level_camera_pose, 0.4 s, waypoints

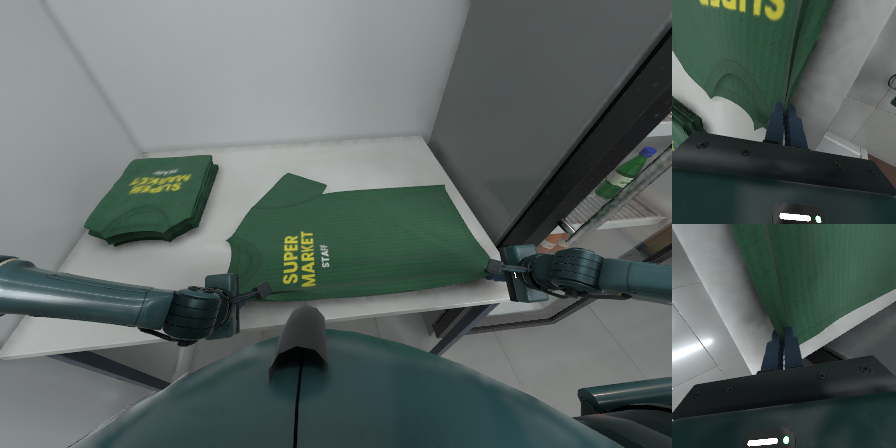R 377 533 316, -6 87 49, -10 -50 86, 4. L -217 532 248, -7 86 50, 10 50 -86, 5. Base. Head -6 48. Camera 1359, 0 74 67, 100 0 0
R594633329494587549490450586004 L446633312493586550510550414005 B500500500 E500500

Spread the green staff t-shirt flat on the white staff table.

R594634329494587550491450586000 L446633312493586550510550414000
